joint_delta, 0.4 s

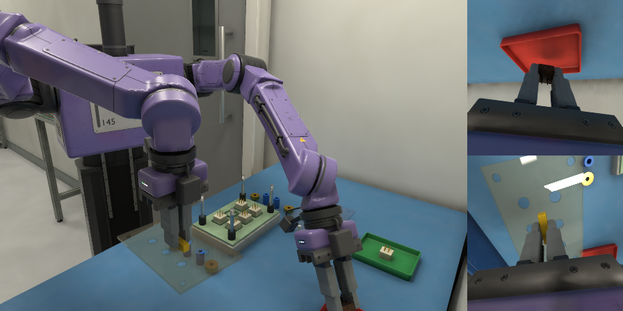R joints 122 13 48 77 -26 -83 59, 569 -86 153, 0 0 -100, -15 99 0, 11. L joints 105 -6 15 44 -10 -35 17, 759 107 59, 51 -11 -85, 20 98 0, 23. Torso joints 690. Base. Camera 979 -272 457, -76 55 -35, 58 81 1

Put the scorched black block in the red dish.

R501500500501500500500489 L464495494475496513496477 B500500500
